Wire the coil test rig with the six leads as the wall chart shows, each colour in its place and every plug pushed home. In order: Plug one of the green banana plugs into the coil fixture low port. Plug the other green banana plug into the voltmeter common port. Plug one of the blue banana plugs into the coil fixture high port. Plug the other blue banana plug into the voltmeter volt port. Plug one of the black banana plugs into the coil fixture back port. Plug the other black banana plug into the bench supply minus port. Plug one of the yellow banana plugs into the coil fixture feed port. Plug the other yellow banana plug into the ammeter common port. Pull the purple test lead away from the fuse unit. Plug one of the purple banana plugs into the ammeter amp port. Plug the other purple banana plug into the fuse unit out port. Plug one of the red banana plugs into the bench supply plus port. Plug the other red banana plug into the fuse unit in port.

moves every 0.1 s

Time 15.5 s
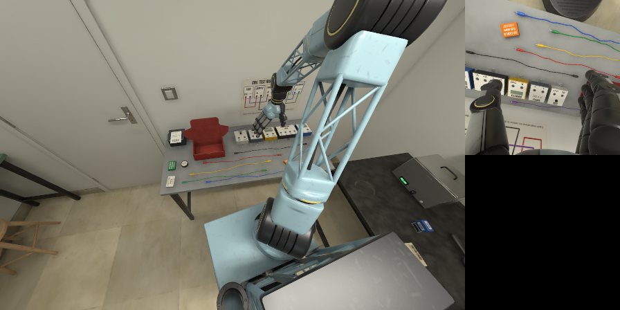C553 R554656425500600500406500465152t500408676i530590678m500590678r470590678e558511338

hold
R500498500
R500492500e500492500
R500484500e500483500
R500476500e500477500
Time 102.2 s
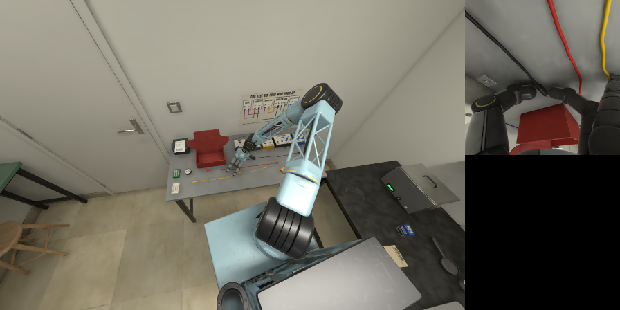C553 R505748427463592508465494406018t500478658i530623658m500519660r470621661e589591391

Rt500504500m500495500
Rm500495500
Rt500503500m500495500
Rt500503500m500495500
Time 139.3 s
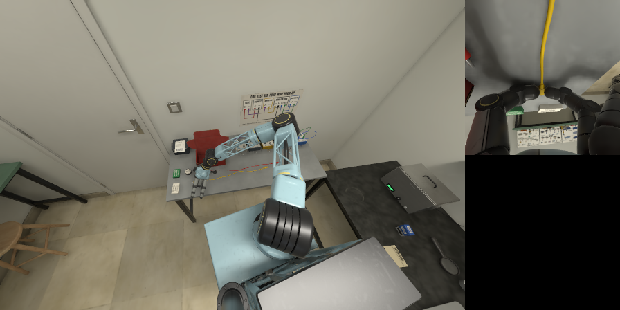C553 R433748382451585482518490402006t500483658i530625656m500512660r470624657e568634402

Rt500504500m500495500
Rt500499500m500499500
Rt500502498i500497502m500494496r500499501
R500500500t500503497i500494505m500493495r500497502
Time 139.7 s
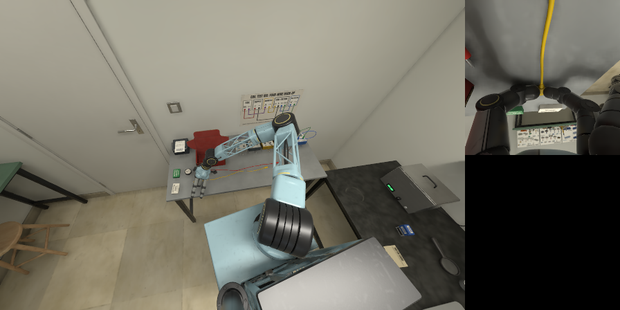C553 R433748382451585482518490402004t500483658i530623658m500511660r470624658e568634402

Rt500505497i500494505m500492496r500496503
Rr500496503
Rt500506497i500495504m500491495r500493506
Ri500493505m500490495r500493506
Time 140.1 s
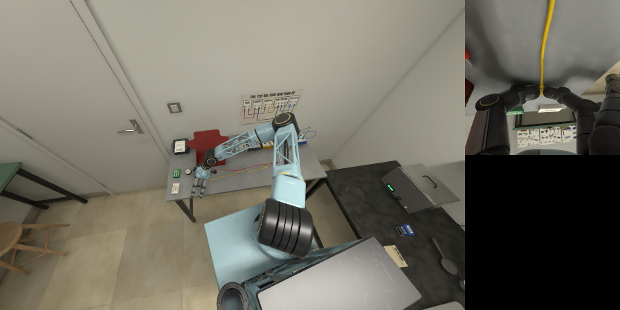C553 R433748382451585482518490402004t500483658i530617663m500511660r470618663e568634402

R500499500t500507496i500492506m500490494r500492506
R500497500i500492505m500489494r500493505
R500493500t500508496i500492505m500488493r500494504
R500488500i500492505r500494504
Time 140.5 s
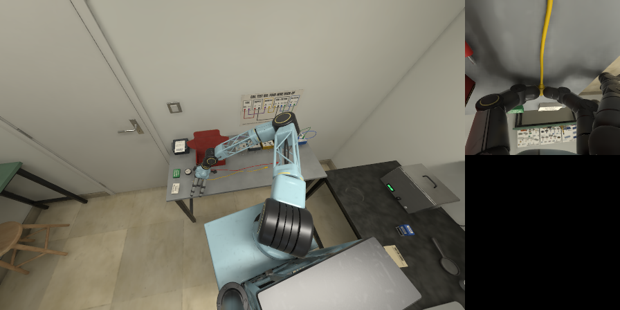C553 R433746382451585482517490402004t500483658i530608669m500511661r470610669e568633402

R500481500t500509495i500493504m500487492r500495503
R502472500i500492504r500495503
R507464500501500500500i500492504r500495503
R514457500502501499500r500495503e519467496
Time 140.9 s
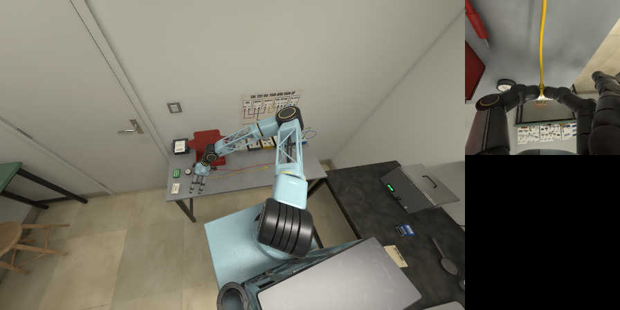C553 R435734382451585484517491402004t500484658i530599674m500511661r470604672e570625402

R521453500503502499500i500495503r500495502
R527451500503502499500t500510494m500484490
R529450500503502499500t500511493m500482489r500497501
R530449500504502499500t500512493r500496502e531454482
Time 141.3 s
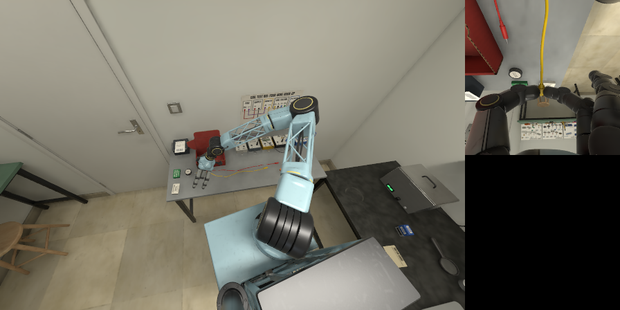C553 R446715382452587489514496401004t500484658i530596676m500511661r470599674e581609398

R530449500504502499500i500501499m500481488r500498501e533455478
R530449500503502499500t500513492i500503499m500480487r500500499e532456475
R530449500503501499500i500504498r500503499e532455472
R530449500503501498500t500514492i500504498m500479486r500503498e532457470
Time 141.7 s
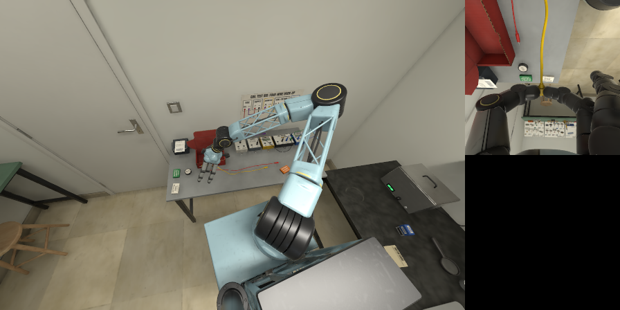C553 R458694382453588496512501401004t500484658i530599675m500511661r470599674e595589388

R530449500504502498500m500478485e532460467
R530449500504502499500t500514491
R530449500503502499500t500515490m500477484
R530449500503502499500i500499501m500476484r500500501
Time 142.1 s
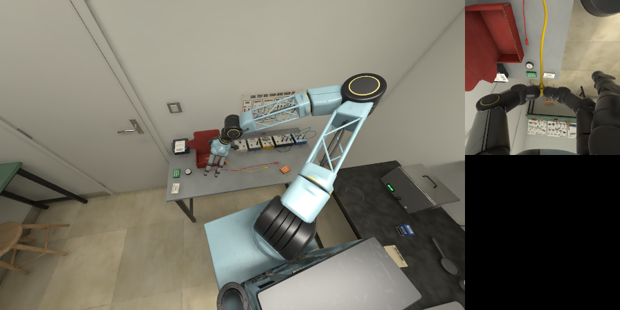C553 R471673382455589502508507401004t500484659i530600673m500511661r470600673e608573373

R530449501503502499500e533475457
R530449503502501499500t500516490i500498501m500475483r500498501e535485458
R530450506501499498500t500517489i500497501m500474482r500497501e532495464
R529450511498496498500
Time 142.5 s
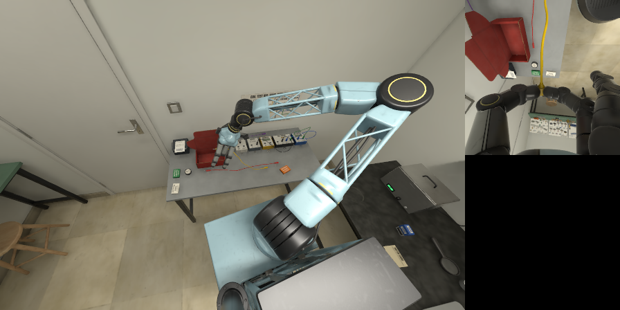C553 R483654383457590506508510401004t500484659i530598675m500511661r470598675e621565357

R527451515496494497500t500517488i500498501m500473480r500498501
R527451519495493497500
R527452520494492497500
R528452520494492497500i500498501r500498501e506508498
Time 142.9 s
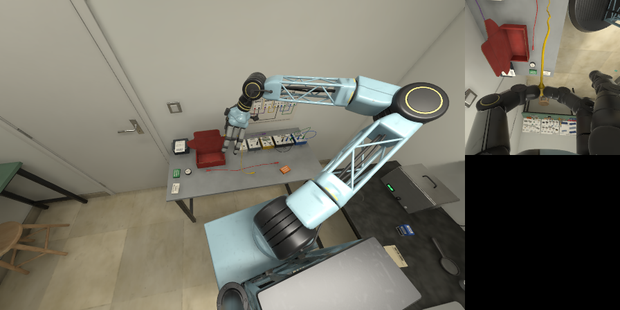C553 R494634390460592496518503402004t500484659i530596676m500511661r470596676e628568350

R528457522495493497500e503505500
R528471526499495497500e502502498
R529488531503498497500e505504496
R530507536507501498500
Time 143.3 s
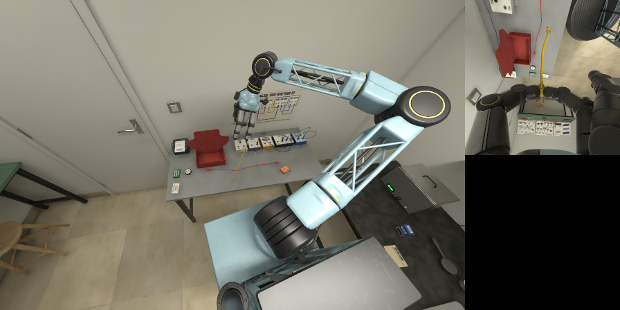C553 R506624401464593494523503403004t500484659i530595676m500511661r470595676e630569349

R531520540510503499500
R531527541512504500500
R531528541513505500500
R531529541514505500500
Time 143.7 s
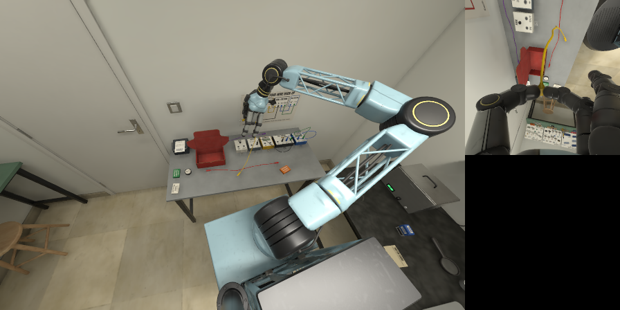C553 R518634418464593511518518403004t500484659i530595676m500511661r470595676e636575344

R531529541514505499500
R530530539513505497500e510513492
R530531534511505494500
R529534528508505489500
